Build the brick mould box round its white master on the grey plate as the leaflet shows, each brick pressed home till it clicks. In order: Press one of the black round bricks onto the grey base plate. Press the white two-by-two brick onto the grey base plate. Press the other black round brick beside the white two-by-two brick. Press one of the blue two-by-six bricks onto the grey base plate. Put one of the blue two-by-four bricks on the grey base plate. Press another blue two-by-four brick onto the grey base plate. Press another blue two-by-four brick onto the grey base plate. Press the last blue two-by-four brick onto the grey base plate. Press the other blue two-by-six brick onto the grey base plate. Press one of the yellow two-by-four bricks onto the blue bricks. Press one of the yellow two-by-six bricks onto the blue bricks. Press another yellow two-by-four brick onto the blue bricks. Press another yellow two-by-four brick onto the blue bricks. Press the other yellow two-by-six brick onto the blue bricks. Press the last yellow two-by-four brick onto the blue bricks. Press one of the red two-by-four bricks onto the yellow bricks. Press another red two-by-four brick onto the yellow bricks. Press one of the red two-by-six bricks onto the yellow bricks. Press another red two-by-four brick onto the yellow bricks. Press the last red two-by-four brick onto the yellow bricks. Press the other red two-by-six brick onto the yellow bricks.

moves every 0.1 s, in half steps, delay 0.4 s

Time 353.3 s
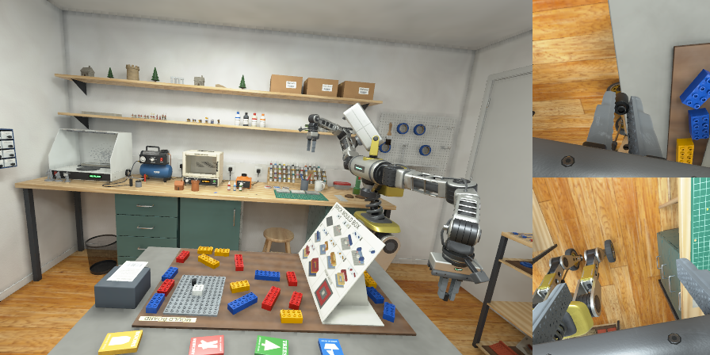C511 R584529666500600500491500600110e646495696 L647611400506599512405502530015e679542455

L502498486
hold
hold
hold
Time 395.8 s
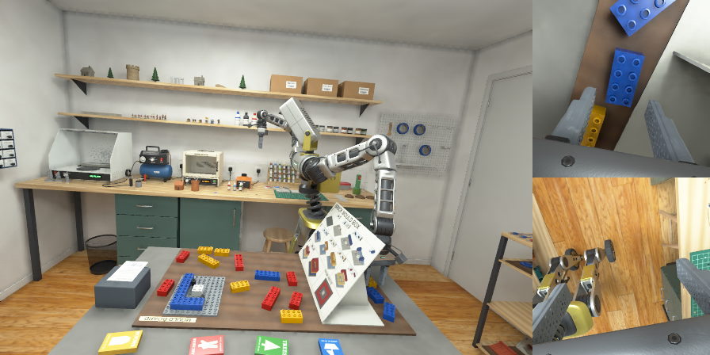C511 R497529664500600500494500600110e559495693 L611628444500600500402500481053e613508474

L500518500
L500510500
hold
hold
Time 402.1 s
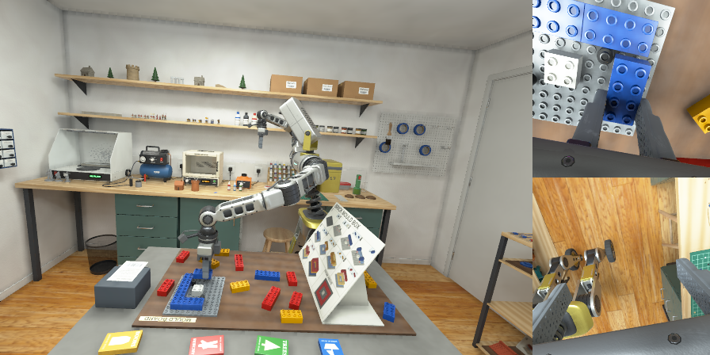C511 R497529664500600500494500600110e559495693 L461632445500600500497500600031e527556462

L500510500
L500512500
L500518500
L500524500
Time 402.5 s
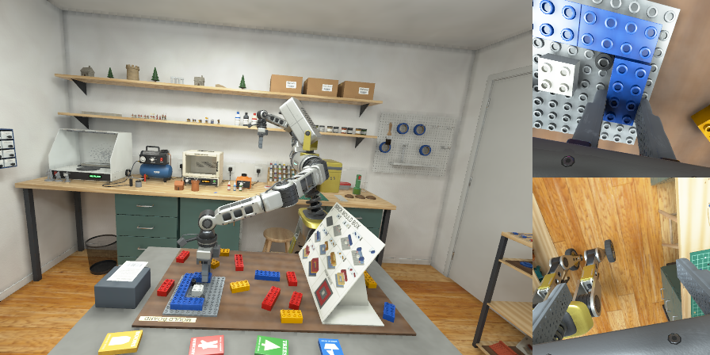C511 R497529664500600500494500600110e559495693 L460634445500600500497500600031e526557463

L500530500
L500528500501500498500
hold
hold
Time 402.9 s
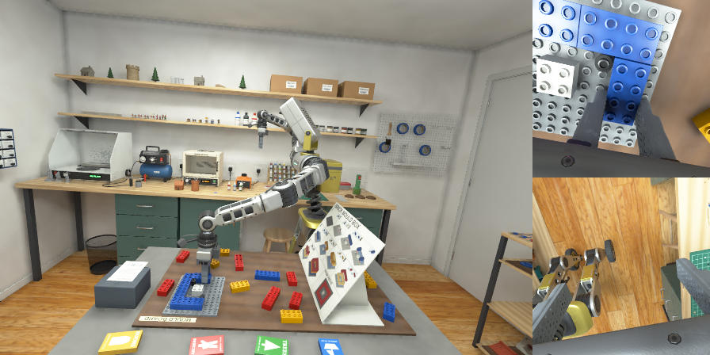C511 R497529664500600500494500600110e559495693 L460635445499600500497500600031e526557464

L500516500
L500508500
L500504500
L502502501501500498510
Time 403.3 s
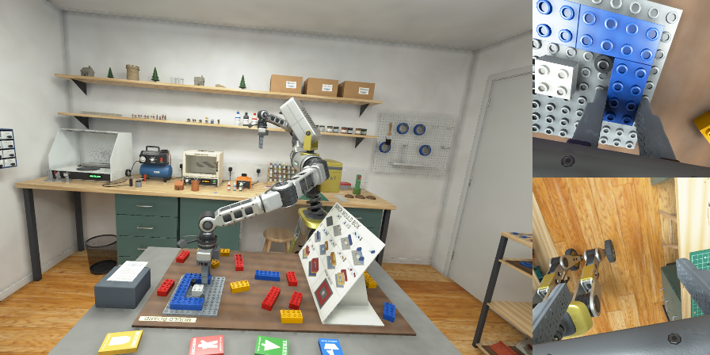C511 R497529664500600500494500600110e559495693 L460636445499600500497500600031e525558464

L502502501501500498507
hold
hold
hold
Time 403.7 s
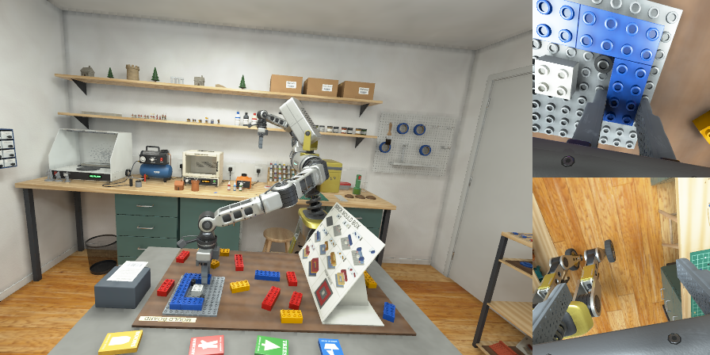C511 R497529664500600500494500600110e559495693 L460636445500600500496500600036e526557463

hold
L501478498
L503454497
L518438480499504502500
L536432463499508504540
L558442438499508504540
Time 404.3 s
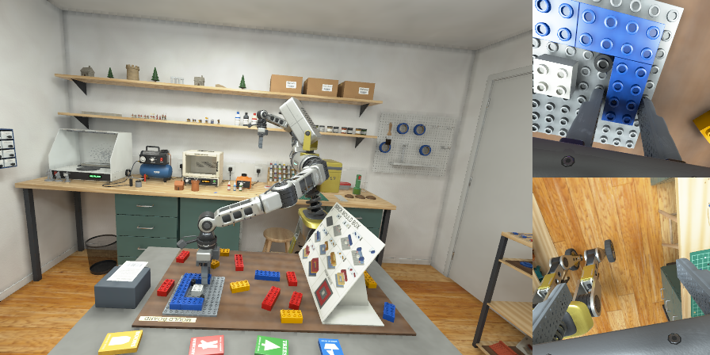C511 R497529664500600500494500600110e559495693 L460635445501600500497500600038e526557463

L575460422499508504532
L587474417499508502500
L591482418499506502500
L591488418499504502500
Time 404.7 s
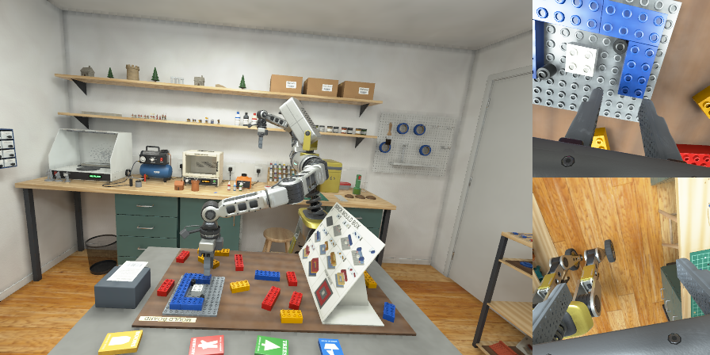C511 R497529664500600500494500600110e559495693 L466622439498600499500501600068e537550456

L593492419499504502500
L596494422498504499500
L599496425498504499500
L599498427499504502500
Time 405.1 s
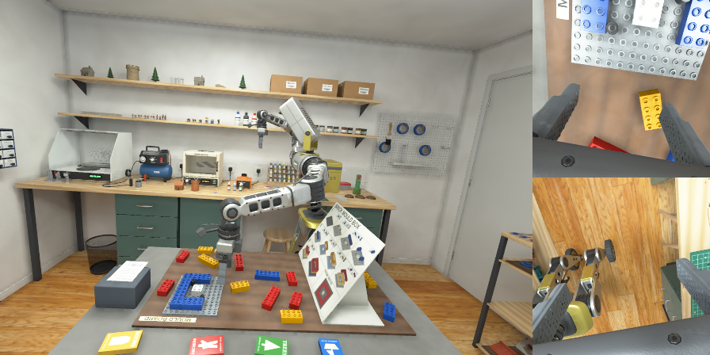C511 R497529664500600500494500600110e559495693 L485616420496600499505501600084e553546450

L602498430498504501500
L605498435
L608498438500502500500
L611498443499504502500
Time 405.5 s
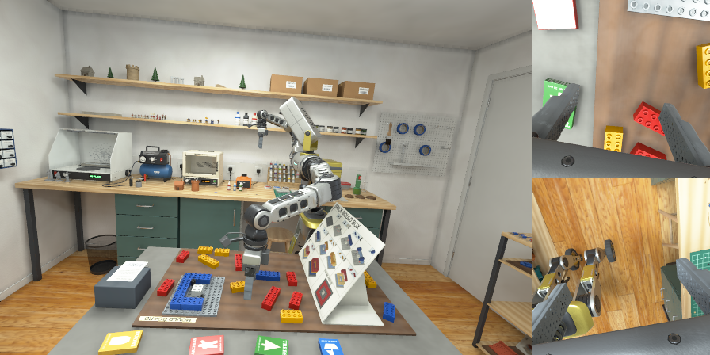C511 R497529664500600500494500600110e559495693 L507615403495600498509502600084e565544449

L613498450e533496501
Re500504500 L616494459498502501500e534498504
L618492468499502502500e535494502
L619492477499502502500e538494505
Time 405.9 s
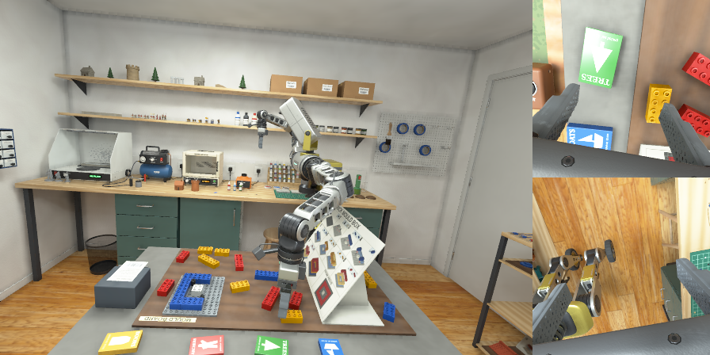C511 R497529664500600500494500600110e559495693 L530614389494600497511503599084e572541449

L621494486499502502500
L623492494499502502500
L622490503499504504500
L621488513501504504500
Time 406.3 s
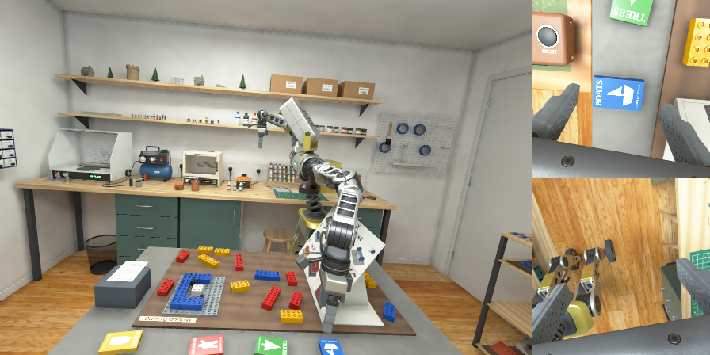C511 R497529664500600500494500600110e559495693 L557613380492600496512504599084e580540450

L618488522501502504500
L615490534501504504500
L612492546503506505500
L605494560504508507500
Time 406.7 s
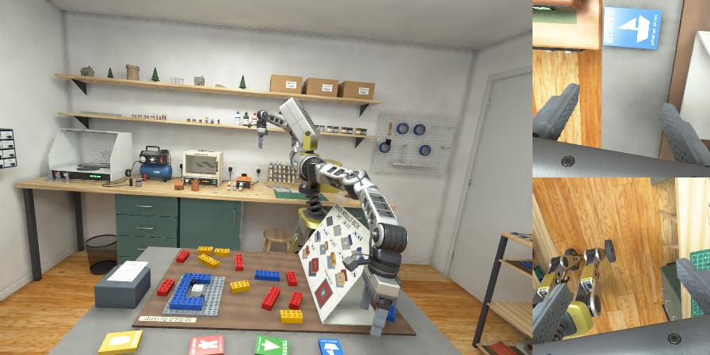C511 R497529664500600500494500600110e559496693 L584611379490599496515505599084e591540452

L595498574504510507500
L568506589505516510500
L533518599508522515500
L494540598510528515500
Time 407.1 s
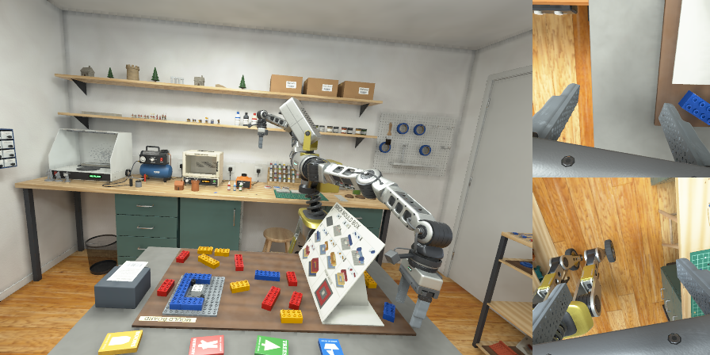C511 R497529664500600500494500600110e559496693 L609609388485599498518505598084e607538460

L466558586511530514500
L462566560509524511500
L471562535508518509500
L485544516505512506500
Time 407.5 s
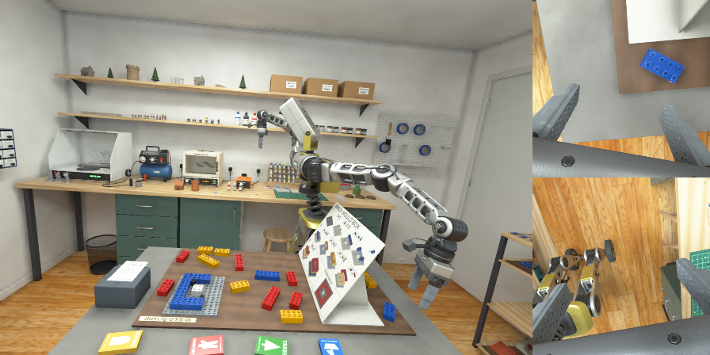C511 R497529664500600500494500600110e559495693 L622612408476597505531503595084e623535473

L494524505
L498510499
hold
L500500500
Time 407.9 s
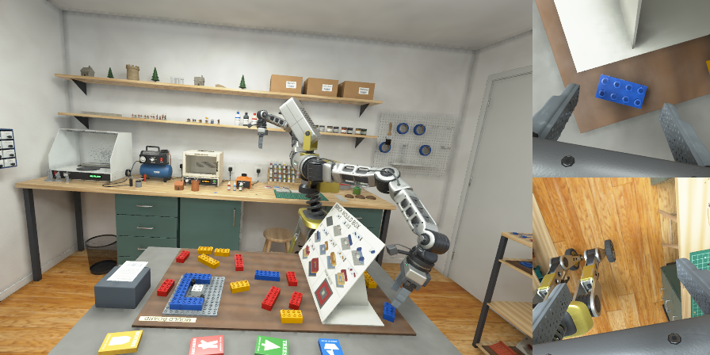C511 R497529664500600500494500600110e559496693 L614626420470594516547500588084e625541475

hold
hold
hold
L500516500
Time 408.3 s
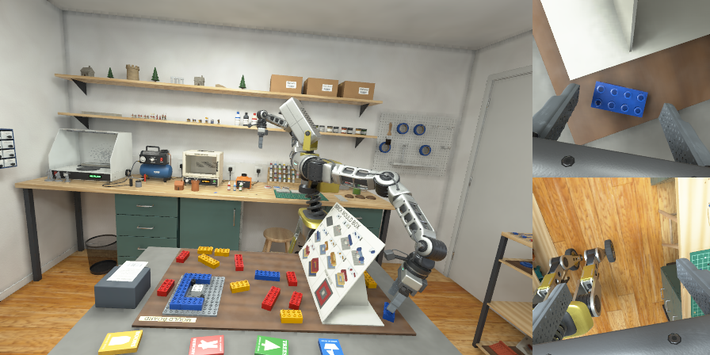C511 R497529664500600500494500600110e559496693 L614628420470594516548500588084e624542475

L500532500502502501500
L499536498
L501532498
L500522500
L500514500
hold
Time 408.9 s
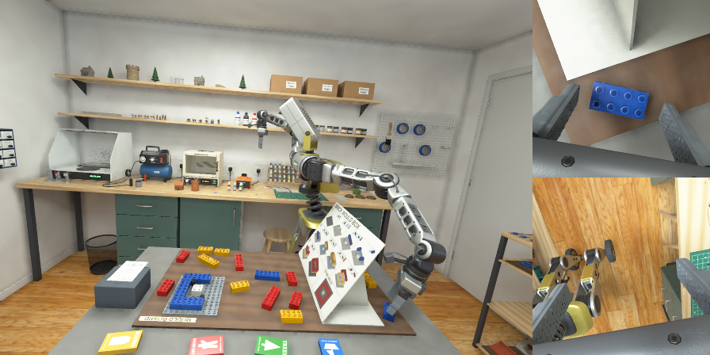C511 R497529664500600500494500600110e559496693 L614632420470594517549500587084e623546473

L502502501
L502500501498500499460
L500500500500500500460
L499500502500500500460
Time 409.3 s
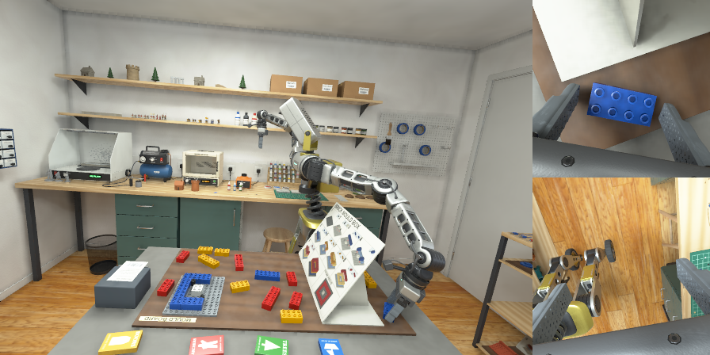C511 R497529664500600500494500600110e559496693 L614637420470594517549500587084e622549472

L500500500500500500490
L500500500500500500490
L498500499500500500490
hold
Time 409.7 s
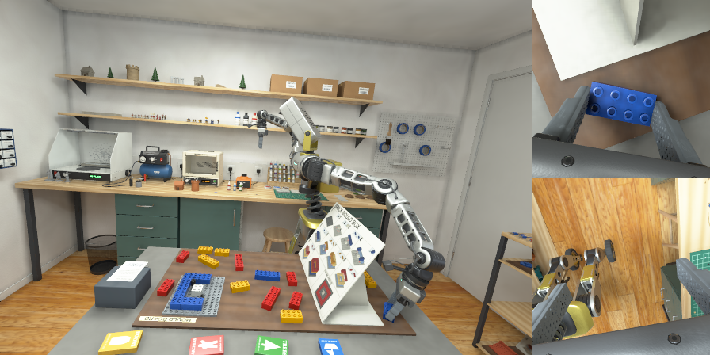C511 R497529664500600500494500600110e559496693 L614637420470594517549500587063e622549473

hold
hold
hold
L500478500
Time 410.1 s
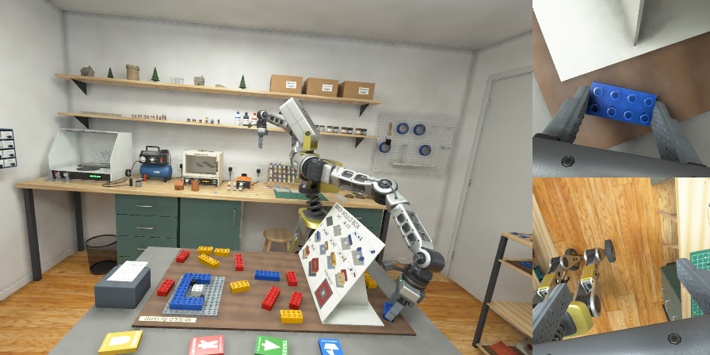C511 R497529664500600500494500600110e559496693 L614637420470594517549500587063e622549473

L503456497500498500500
L518440480496490499500
L531434459490480497500
L534438429485474494500
L524446403484474491500
L490458393484478491500
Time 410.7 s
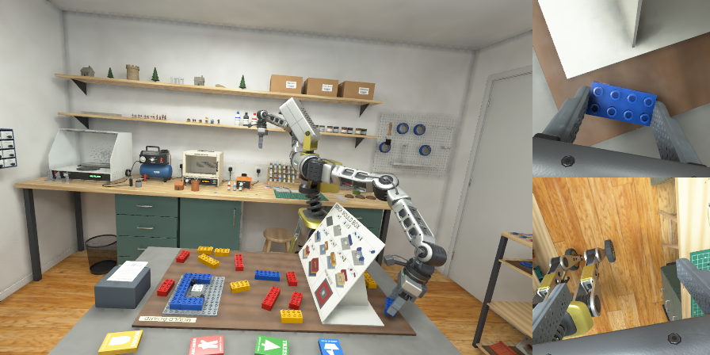C511 R497529664500600500494500600110e559496693 L616628418470594514546501589063e623543474

L453468397486482492500
L424474411492486493500
L405478426495490496500
L392484441496494499500
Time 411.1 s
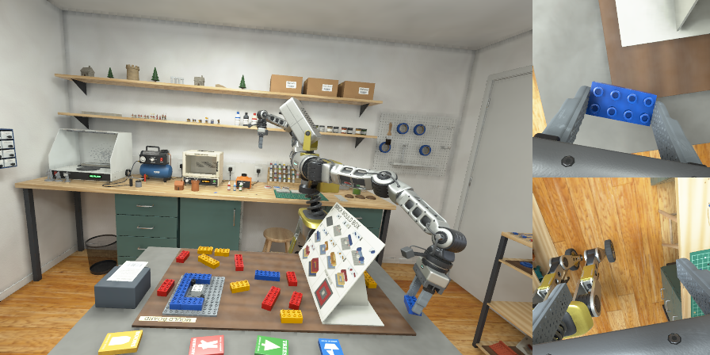C511 R497529664500600500494500600110e559496693 L619616399474597498529509595063e616542467

L387488452496494499500
L384492464498496499500
L381496473500496500500
L378498483501496502500
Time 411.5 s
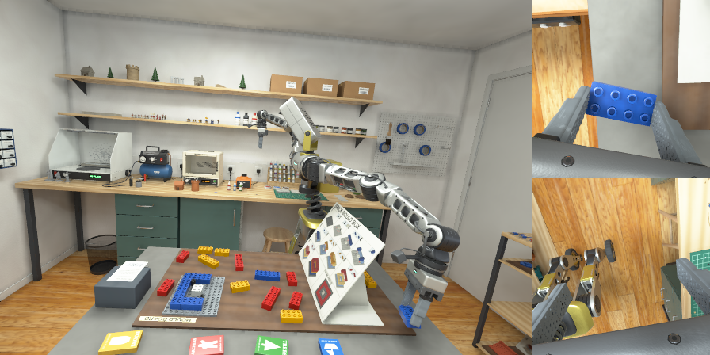C511 R497529664500600500494500600110e559496693 L599611382478597492521513597063e601542456

L377500493
L376502503503496503500
L378504512503496503500
L377506520503496503500
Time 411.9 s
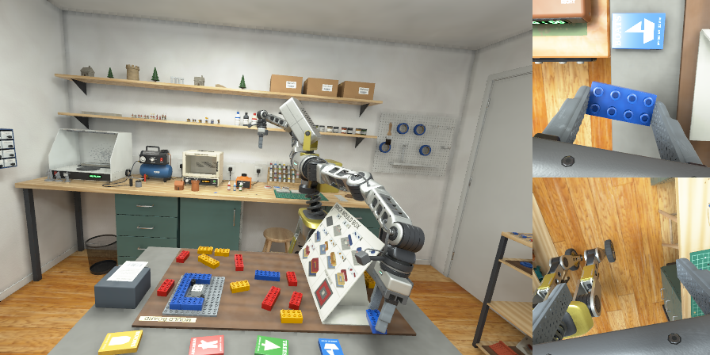C511 R497529664500600500494500600110e559496693 L573610376478597491518513598063e588541451

L379508527503496503500
L383510536505496506500
L385510543505496506500
L386512546505494506500
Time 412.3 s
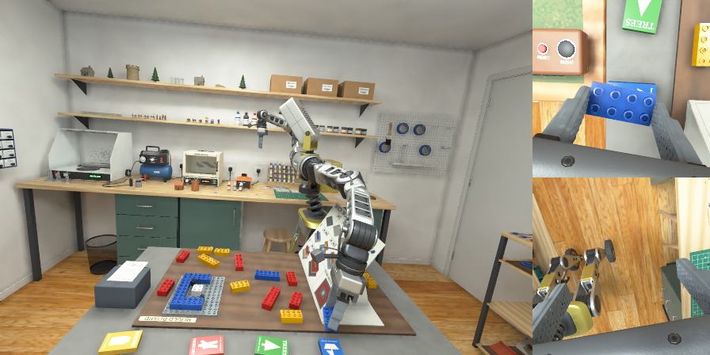C511 R497529664500600500494500600110e559496693 L545611378477597493515511598063e579541449

L387516550505494506500
L390518555505496504500
L391518558505496504500
L393520560505494506500
